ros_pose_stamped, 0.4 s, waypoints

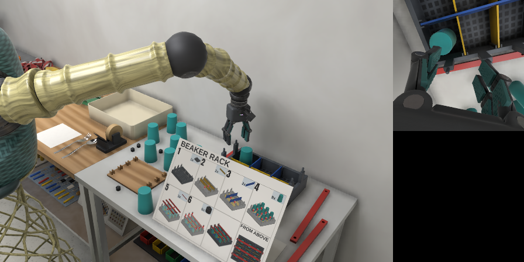R 875 -310 148, 1 0 -100, -96 28 -1, 68. Camera -37 -1252 926, 52 69 -50, 80 -59 2
pose: {position: {x: 0.8749, y: -0.3102, z: 0.1477}, orientation: {x: -0.599, y: 0.801, z: -0.003, w: 0.003}}
gripper: {position: 0.0680}

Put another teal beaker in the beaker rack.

pose: {position: {x: 0.7569, y: -0.2075, z: 0.1149}, orientation: {x: -0.599, y: 0.801, z: -0.001, w: 0.000}}
